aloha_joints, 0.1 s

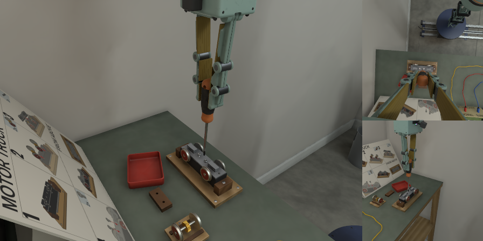R joints 34 34 103 -1 42 -30, 650 -426 240, -1 -1 -100, 7 100 -1, 32. Torso joints 217. Camera 976 -64 477, -48 -69 -54, -82 57 0
[0.598, 0.601, 1.804, -0.013, 0.741, -0.520, 0.18, 0.217]

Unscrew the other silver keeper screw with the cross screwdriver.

[0.593, 0.597, 1.809, -0.007, 0.738, -0.161, 0.13, 0.217]
